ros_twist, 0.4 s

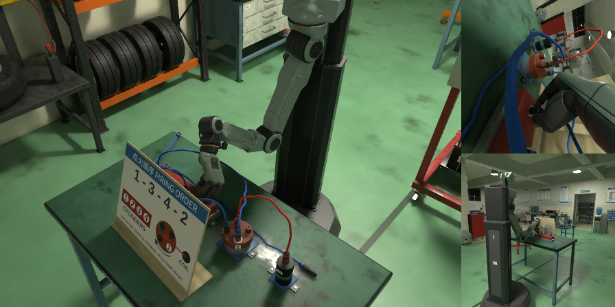R 645 -148 892, 49 -30 -82, 54 84 1, 2, tips 16 42 147, 21 72 149, 8 54 76, -14 51 68. Base. Camera 1470 389 1920, -68 -35 -64, -44 90 -1

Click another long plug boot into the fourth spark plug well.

twist: {linear: {x: -0.003, y: 0.010, z: 0.039}, angular: {x: 0.00, y: 0.00, z: 0.00}}
gripper: {position: 0.000}
thumb: {thumb_x: 0.000, thumb_y: 0.000, thumb_z: 0.000}
index: {index_x: 0.000, index_y: 0.000, index_z: 0.000}
middle: {middle_x: 0.000, middle_y: 0.000, middle_z: 0.000}
ring: {ring_x: 0.000, ring_y: 0.000, ring_z: 0.000}
cmd_vel: {linear: {x: 0.000, y: 0.000}, angular: {z: 0.000}}
